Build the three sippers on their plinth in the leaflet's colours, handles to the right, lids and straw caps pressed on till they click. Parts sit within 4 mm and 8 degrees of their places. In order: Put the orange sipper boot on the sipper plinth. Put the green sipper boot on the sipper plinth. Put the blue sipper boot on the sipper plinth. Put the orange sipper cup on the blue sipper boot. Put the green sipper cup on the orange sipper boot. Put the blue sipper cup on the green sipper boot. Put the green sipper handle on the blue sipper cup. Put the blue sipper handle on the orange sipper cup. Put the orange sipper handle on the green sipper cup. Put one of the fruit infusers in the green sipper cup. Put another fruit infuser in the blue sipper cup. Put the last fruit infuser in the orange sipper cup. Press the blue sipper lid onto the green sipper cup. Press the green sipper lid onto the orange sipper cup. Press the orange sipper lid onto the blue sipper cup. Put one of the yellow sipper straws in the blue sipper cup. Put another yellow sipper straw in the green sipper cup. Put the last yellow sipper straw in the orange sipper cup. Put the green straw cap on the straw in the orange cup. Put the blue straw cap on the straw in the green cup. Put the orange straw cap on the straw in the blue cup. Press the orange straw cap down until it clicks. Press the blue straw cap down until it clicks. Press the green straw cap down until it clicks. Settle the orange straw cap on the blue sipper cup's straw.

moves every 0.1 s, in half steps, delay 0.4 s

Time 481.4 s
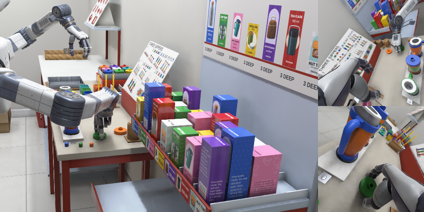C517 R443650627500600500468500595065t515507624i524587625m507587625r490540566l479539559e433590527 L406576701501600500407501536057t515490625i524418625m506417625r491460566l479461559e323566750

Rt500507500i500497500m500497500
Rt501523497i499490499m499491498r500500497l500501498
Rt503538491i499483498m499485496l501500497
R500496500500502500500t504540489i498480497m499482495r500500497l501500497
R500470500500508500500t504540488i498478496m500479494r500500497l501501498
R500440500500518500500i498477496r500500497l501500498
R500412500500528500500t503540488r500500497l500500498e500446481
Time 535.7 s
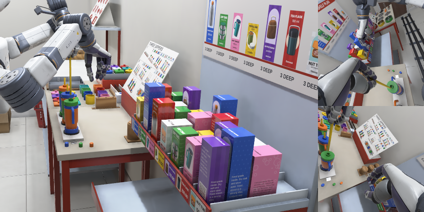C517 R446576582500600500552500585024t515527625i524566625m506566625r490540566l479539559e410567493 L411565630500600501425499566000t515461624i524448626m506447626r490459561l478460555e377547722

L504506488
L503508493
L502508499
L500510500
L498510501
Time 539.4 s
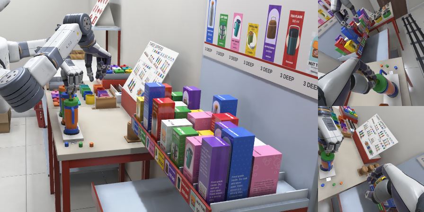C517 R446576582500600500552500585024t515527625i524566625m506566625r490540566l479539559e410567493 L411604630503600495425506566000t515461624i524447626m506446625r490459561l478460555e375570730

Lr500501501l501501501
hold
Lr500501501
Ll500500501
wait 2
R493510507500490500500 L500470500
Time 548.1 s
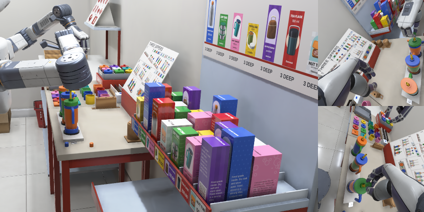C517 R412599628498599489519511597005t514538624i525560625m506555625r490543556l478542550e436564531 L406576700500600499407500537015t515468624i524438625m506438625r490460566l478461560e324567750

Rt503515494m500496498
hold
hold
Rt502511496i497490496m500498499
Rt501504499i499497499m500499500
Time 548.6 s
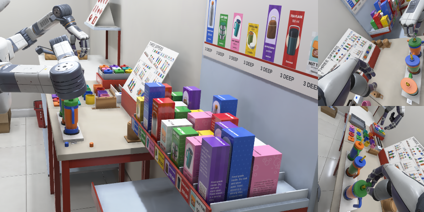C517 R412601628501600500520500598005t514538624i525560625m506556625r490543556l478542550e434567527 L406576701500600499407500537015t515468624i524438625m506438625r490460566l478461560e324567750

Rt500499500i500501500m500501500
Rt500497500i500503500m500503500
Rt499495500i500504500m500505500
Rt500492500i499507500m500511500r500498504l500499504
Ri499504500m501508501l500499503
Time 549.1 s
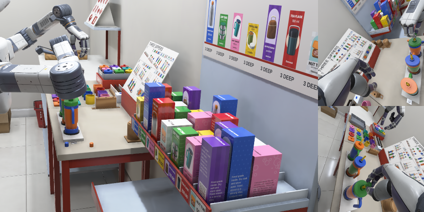C517 R412601628500600500520500598006t515537624i525561625m506555624r490543556l478542550e434567527 L406576701500600500407500537015t515468624i524438625m506438625r490460566l478461560e324567750

Ri499500500r500498507l501498505
R500496500l500500503
R500468500r500500504l500500503
R502442496500498500500r500500502l500500503
R503448475500486500500r500500502l500500502
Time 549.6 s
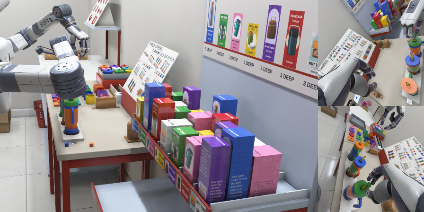C517 R411601628500600500520500598023t515528624i524568625m506566625r490541559l478541554e434567527 L406576701500600500407500537015t515468624i524438625m506438625r490460566l478461560e324567750

R503484451500470500500r500500502
R504522431500460500500l501500501
R507546425501458502500
R507558425501458502500
R506564430500456500500l500499501
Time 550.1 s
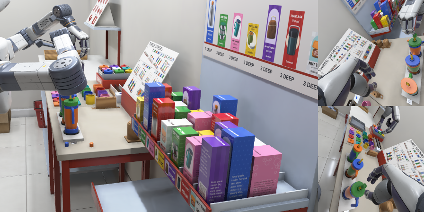C517 R412593627500600500517500599023t515528624i524566625m507566625r490540565l478540558e434563526 L406576701500600499407500537015t515468624i524438625m506438625r490460566l478461560e324567750

R504568439499456498500e456536440
R504576446498456501500e463532455
R503582456498456501500e473532472
R504588465498456501500e483536484
R502590477499456498500e496536500
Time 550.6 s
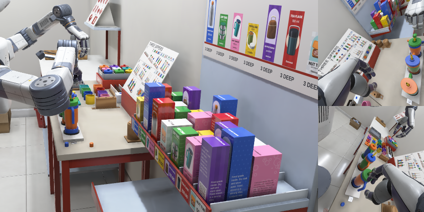C517 R413604609500600501479499598023t515528624i524566625m507566625r490541566l479539560e422577505 L406576701500600499407500537015t515468624i524438625m506438625r490460566l478461560e324567750

R502592487499456498500e506538513
R500592496500456500500e513538520
R500590500500460500500
R501576502500470500500
R500558500500480500500
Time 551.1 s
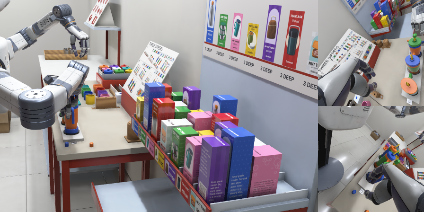C517 R414622600500600500449500586023t515528624i524566625m507566625r490541566l478539560e418583501 L406576701500600500407500537015t515468624i524438625m506438625r490460566l478461560e324567750

R500532500499490498500
hold
hold
hold
R500514500
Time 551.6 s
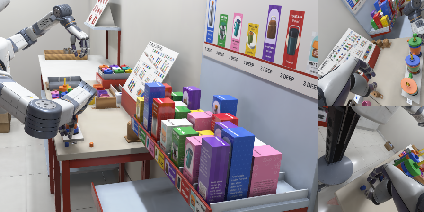C517 R414642599499600500426499567023t515528624i524566625m507566625r490541566l478539560e420592506 L406576701500600500407500537015t515468624i524438625m506438625r490460566l478461560e324567750

R500526500
R499536498
R500532500
R498520501
hold
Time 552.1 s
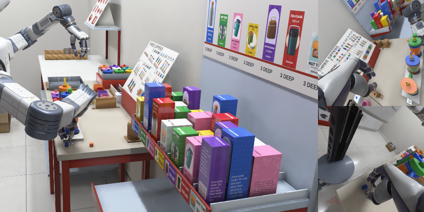C517 R414645600500600500425500566023t515528624i524566625m507566625r490541566l478539560e421593507 L406576701500600500407500537015t515468624i524438625m506438625r490460566l478461560e324567750

hold
R500500500
hold
Rt500503501i500495500m500495500
hold
Rt500504500i500495500m500495500
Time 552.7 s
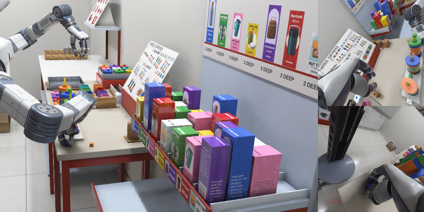C517 R413650599500600500425500566023t515528624i524566625m507566625r490541566l478539560e420595507 L406576701500600500407500537015t515468624i524438625m506438625r490460566l478461560e324567750

Rt500506500i500495500m500495500
Ri500495500m500495500
Rt500505500i500494500m500495500
Rt501504499i499498499m500498499
Rt501511496i499496498m499496497r500500498l500500498
Rt502518493i498493497m499493496r500500497l501500497
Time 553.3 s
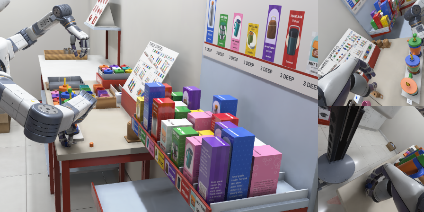C517 R413650599500600500425500566011t515533625i524559626m507559626r490541566l478539560e420595507 L406576701500600500407500537015t515468624i524438625m506438625r490460566l478461560e324567750

Rt502519493i498491497m499492496
R500484500501504502500i498490496m500491496r500500497l501501497
R500454500501510502500r500500497
R500420500500518500500l500500498
R499400498500526500500t501517494r500500497l500500498e493452478
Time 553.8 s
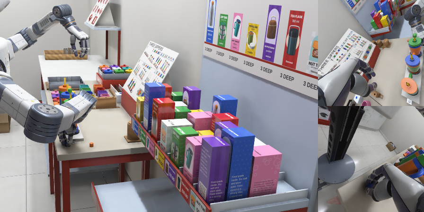C517 R413650600500600500425500566007t515536624i524558626m506557625r490540564l479539558e420595507 L406576701500600500407500537015t515468624i524438625m506438625r490460566l478461560e324567750

R500388500500532500500
R500384500500534500500r500501497l500501498
R500384500500532500500
R499384503500532500500
R496386517500534500500i498491497r500501498l500501498
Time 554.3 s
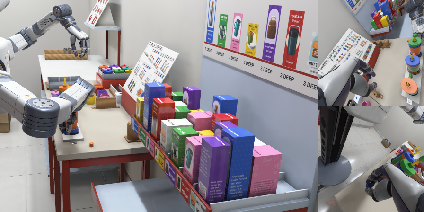C517 R413635599500600500435500576006t515536624i524558625m507557625r490540560l479540554e419590504 L406576701500600499407500537015t515468624i524438625m506438625r490460566l478461560e324567750

R493394538500534500500e527454528 Le500500500
R487410562501532502500e543450554
R484428583501532502500r499501499
R480448600500532500500
R478462608500534500500
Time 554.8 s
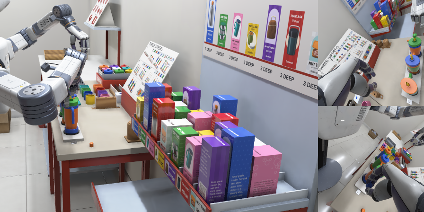C517 R413607601500600500458500591006t515536624i524558625m507557625r490542557l478541551e419579501 L406576701500600500407500537015t515468624i524438625m506438625r490460566l478461560e324567750

R477472611500534500500
R476476614501534502500
R475480612501532502500e529444619
R477480611502532499500
R479484603502530499500
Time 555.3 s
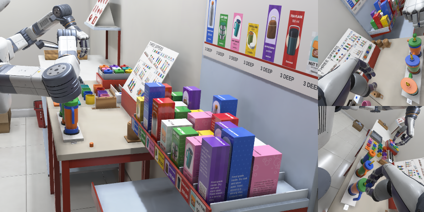C517 R408591625500600500487500599006t515536624i524558625m507557625r490543556l478542551e433565526 L406576701500600500407500537015t515468624i524438625m506438625r490460566l478461560e324567750

R480490593502528499500
R487504570502522499500
R493520542502514499500
R499524517502508499500
R499516503
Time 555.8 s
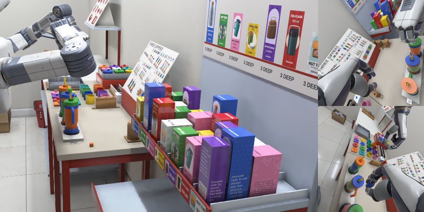C517 R403587649500600500510500599006t515536624i524558625m507557625r490543556l478542551e438554549 L406576701500600500407500537015t515468624i524438625m506438625r490460566l478461560e324567750

hold
hold
hold
R503510508484500505500
R504522514469500507500
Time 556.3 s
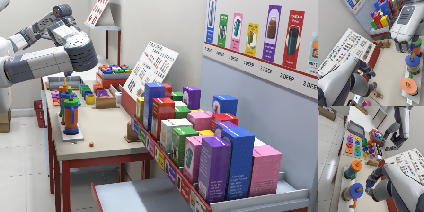C517 R402590657500600500520500598006t515536624i524558625m507557625r490543556l478542551e438552560 L406576701500600500407500537015t515468624i524438625m506438625r490460566l478461560e324567750

R503532517460500508500
R502534515459500506500
R502530511462500507500e488490560
R501522506468500506500
R502514503482500504500
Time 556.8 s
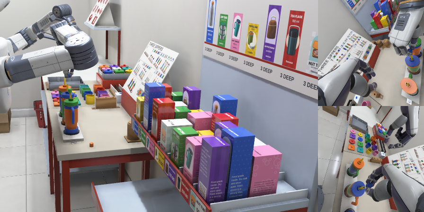C517 R402593657497599488519513597006t515536624i524558625m507557625r490543556l478542551e437551565 L406576700500600500407500537015t515468624i524438625m506438625r490460566l478461560e324567750

R500510500492500503500
R500506496
R497502492502500499500
R496500490516500495500
R496500490531500493500
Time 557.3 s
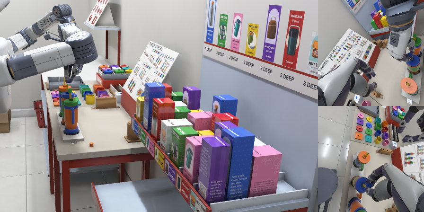C517 R402599659492593464518537591006t515536624i524558625m507557625r490543556l478542551e435550578 L406576701500600500407500537015t515468624i524438625m506438625r490460566l478461560e324567750

R497502488540500492500
R498504489542500492500
R499508491538500493500
R500510496530500495500
R501508497518500498500
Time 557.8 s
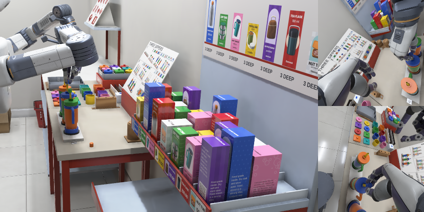C517 R402599657495597475519525595007t515536624i524558625m507557625r490543556l478542551e436551573 L406576701500600499407500537015t515468624i524438625m506438625r490460566l478461560e324567750

hold
R501502502502500499500
Rt500516494i498490496m499492497
hold
hold
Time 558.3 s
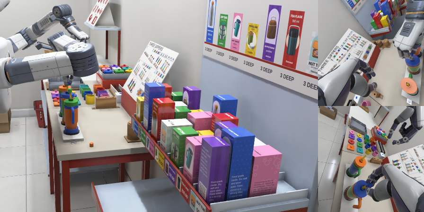C517 R402601657499600500520500598006t515536624i524558625m507557625r490543556l478542551e439557561 L406576701500600499407500537015t515468624i524438625m506438625r490460566l478461560e324567750

Rt501512496i499493497m500494497
Rt501504499i499498499m500498499
Rt501499500i500502500m500501500
Rt500497500i500504500m500503500
Rt500496500i500505500m500505500
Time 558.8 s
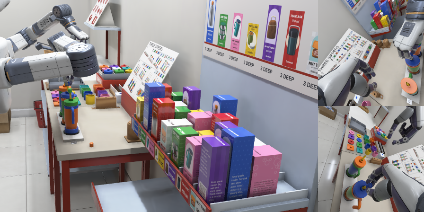C517 R402601657500600500520500598006t514536624i524557625m506557625r490543556l478542551e439557561 L406576701500600500407500537015t515468624i524438625m506438625r490460566l478461560e324567750

Rt500493500i500508500m500509500r500500503l500499504
Rt501495500i500505500m500506500r500499503l500499503
Rr500498507l501498506
R500494500r500499503l500500503 L498498501
R500466500r500500502l500500503 L494482513
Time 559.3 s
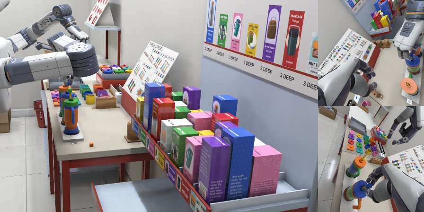C517 R402601657500600500520500598018t514530624i524564625m506563625r490542556l478541552e439557561 L406576701500600500407500537015t515468624i524438625m506438625r490460566l478461560e324567750

R504440495r500500502l500500502e490462492 L485468528
R518436472500502500500 L471470556
R536452445500504500500r500500502 L458484576
R553482418500506500500r500500502l501500501 L454492585
R564506406500506500500 L456498584
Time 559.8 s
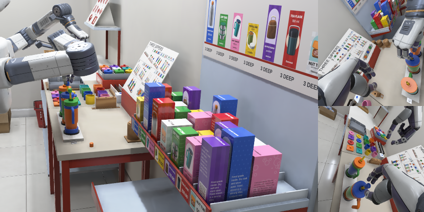C517 R402598657500600500520500598024t515527624i524566625m506567625r490541562l478540557e439556560 L406574702500600500407500537015t515468624i524438625m506438625r490460566l478461560e323567750

R569522398498506501500 L460504576
R567524399498506501500r500499501l500499501e473538378 L466514563
R565522400500506500500e463536380 L478526540
R566524402500506500500e455536386 L488532519
R566528402e450540397 L497524507
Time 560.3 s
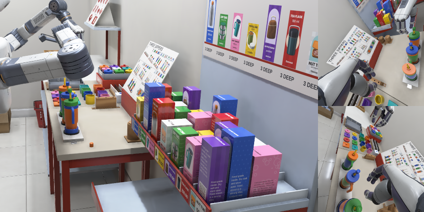C517 R413591641500600500523500597024t515527624i524566625m506567625r490541565l479540559e437555543 L396571720500600499407501537015t515468624i524438625m506438625r490460566l478461560e311569749

R565536403498506501500e445538404
R560550411e443538413
R553568422499506498500
R540590442499506498500
R525606461499506498500 L500500500
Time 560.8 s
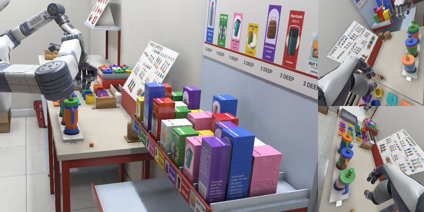C517 R429597617500600501527500596024t515527624i524566625m506567625r490540566l478539560e428564515 L392576728500600499407500537015t515468624i524438625m506438625r490460566l478461560e302571748

R513616483500506500500
R504618495500506500500
R500610500500506500500
R498596501e500526500
R500578500500504500500
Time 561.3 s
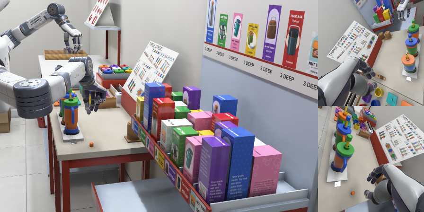C517 R439617602500600500532500595024t515527624i524566625m506567625r490540566l478539560e416574499 L392576727500600500407500537015t515468624i524438625m506438625r490460566l478461560e302571748

R500558500
R500532500
hold
R500502500
hold
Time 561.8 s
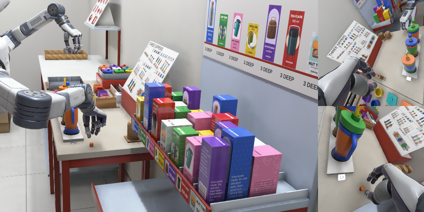C517 R439641602499600500536500593024t515527624i524566625m506567625r490540566l478539560e415582498 L392576728500600500407500537015t515468624i524438625m506438625r490460566l478461560e302571748

hold
R497512499
R496526498
R496534498
R500532500
R500522500
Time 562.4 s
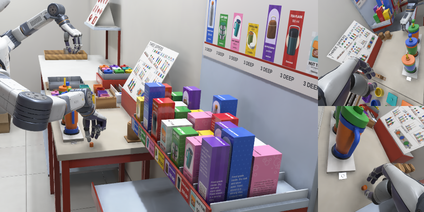C517 R439644602499600500536500593024t515527624i524566625m506567625r490540566l478539560e416583499 L392576728500600500407500537015t515468624i524438625m506438625r490460566l478461560e302571748

hold
hold
hold
Rt500504501i500497501m500495500
hold
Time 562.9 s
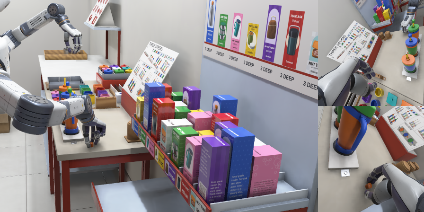C517 R438650601499600500536500593024t515527624i524566625m506567625r490540566l478539560e416586499 L392576728500600500407500537015t515468624i524438625m506438625r490460566l478461560e302571748

Rt500505500i500495500m500495500
Rt500506500i500493500m500495500
Rt500506500i500494500m500495500
Rt500505500i500494500m500495500
Rt500504499i499497499m500498499
Rt501511496i498494498m500495497r500501498l501501498
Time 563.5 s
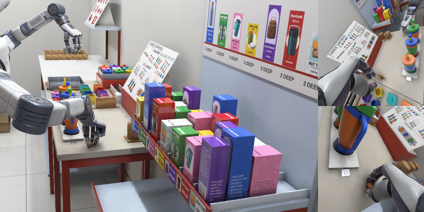C517 R438650601499600500536500593016t515531625i524563626m506562625r490540566l478539560e415586499 L392576728500600500407500537015t515468624i524438625m506438625r490460566l478461560e302571748

Rt502518493i498492497m500493496r500500497
Rt502520492i498491496m500492496r500500497l501501497
R500494500i498490496r500500497
R500466500m499491496r500500497l501500498
R501432502502498499500t502517494r500500497l500500498
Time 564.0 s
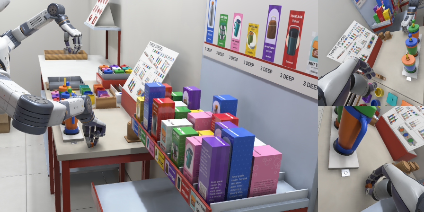C517 R438650601499600500536500593008t515534625i524558626m506558626r490540565l478539559e415586499 L392576728500600500407500537015t515468624i524438625m506438625r490460566l478461560e302571748

R500402500r500500497l500500498
R498386501500496500500e500456496
R498378504498496501500r500501497l500501498
R495380510498494501500
R483388529500494500500
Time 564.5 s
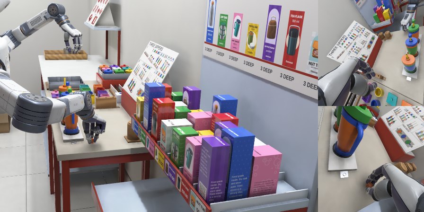C517 R438644601500600500536500593006t515537624i524558626m506558625r490540561l479540555e415584498 L392576728500600500407500537015t515468624i524438625m506438625r490460566l478461560e302571748

R472398550500494500500r500501499l500501498
R460416572e555458569 L500500500
R453432588498496501500
R445448598500496500500r499501499
R443460601500494500500
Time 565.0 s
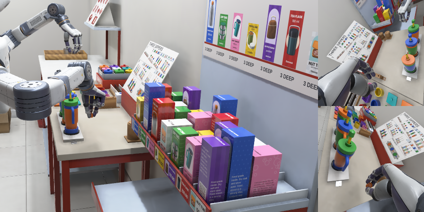C517 R436614605500600501532499595006t515536624i524558626m506558625r490541557l478541553e419573502 L392576727500600500407500537015t515468624i524438625m506438625r490460566l478461560e302571748

R442464604e552462614
R444466603500496500500e541454618
R442466604500496500500
R442466604502496499500
R441466605503496501500
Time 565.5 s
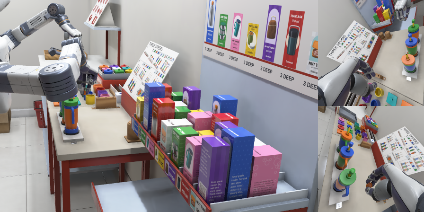C517 R425600624500600500529500596006t515536624i524558626m506558625r490542556l478542551e431565520 L392576727500600500407500537015t515468624i524438625m506438625r490460566l478461560e302571748

R442466604503494501500
R441466602e491458621
R441468602500496500500e481456618
R440470604500496500500
R443476601500496500500
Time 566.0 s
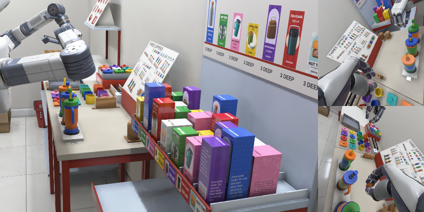C517 R410591652500600500525500597006t515536624i524558626m506558625r489542556l478542551e438553555 L392576727500600500407500537015t515468624i524438625m506438625r490460566l478461560e302571748

R450494590502496499500
R459514575502496499500
R475532546
R489536521503498501500
R498526504
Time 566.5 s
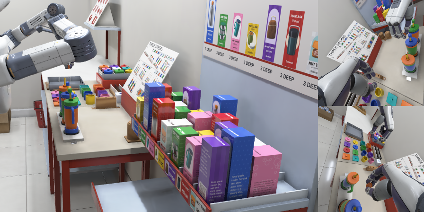C517 R397584674500600499522501598006t515536624i524558626m506558625r489542556l478542551e433546578 L392576727500600500407500537015t515468624i524438625m506438625r490460566l478461560e302571748

R500512500
hold
hold
R500512507483500503500e485484521
R503524512468500506500e470468540
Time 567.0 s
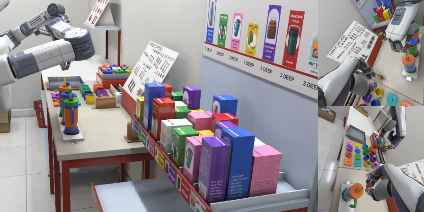C517 R392590685500600500520500598006t515536624i524558626m506558625r489542556l478542551e430549589 L392576728500600500407500537015t515468624i524438625m506438625r490460566l478461560e302571748

R503532517459500506500e464476555
R502534515459500506500e468496558
R502530511462500507500
R503522508469500507500
R502516503482500504500
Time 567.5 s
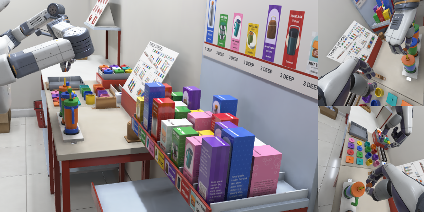C517 R392593685498600491519509598006t515536624i524558626m506558625r489542556l478542551e428546593 L392576727500600500407500537015t515468624i524438625m506438625r490460566l478461560e302571748

R500510500
R499504494
R496502490502500499500t501516494r500501500
R498500489516500495500
R498500489531500493500
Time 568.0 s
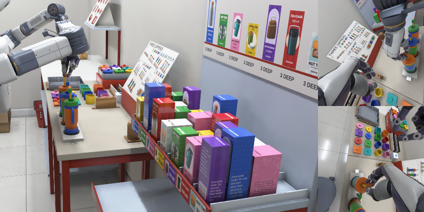C517 R392599687493593464518537591006t515536624i524558626m506558625r489542556l478542551e422547605 L392576728500600500407500537015t515468624i524438625m506438625r490460566l478461560e302571748

R500500488540500492500
R499504487541500494500
R497508492536500494500
R497512495530500495500e523520465
R499508498520500497500
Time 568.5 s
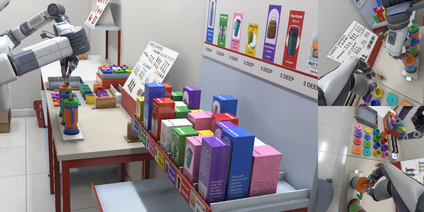C517 R392600686495596472519529594006t515536624i524558626m506558625r490543556l478542551e424547600 L392576728500600499407500537015t515468624i524438625m506438625r490460566l478461560e302571748

R503504498
hold
hold
hold
Rt502512496i498492497m500493497
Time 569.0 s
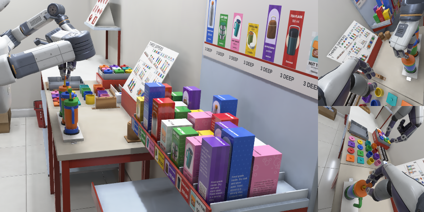C517 R391601685500600499520501598006t515536624i524557626m506558625r490543556l478542551e431550590 L392576727500600500407500537015t515468624i524438625m506438625r490460566l478461560e302571748

Rt500504499i499497499m500498499
Rt500499500i500501500m500501500
Rt500497500i500504500m500503500
Rt500496500i500505500m500505500
Rt500490500i500511500m500511500r500498503l501498502
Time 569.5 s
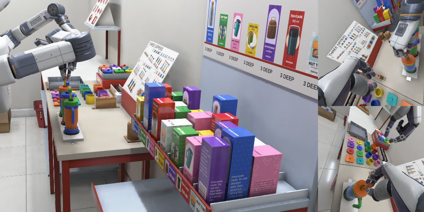C517 R392601685500600500520500598006t515536624i524557625m506558625r490543556l478542551e431550589 L392576727500600500407500537015t515468624i524438625m506438625r490460566l478461560e302571748

Rt501492500i500508500m500508500r500499503l500499503
Rr500498507l501498506
Rm501500500r500500504
Rr500500504l500500502
Ri500499500r500500502l500500502
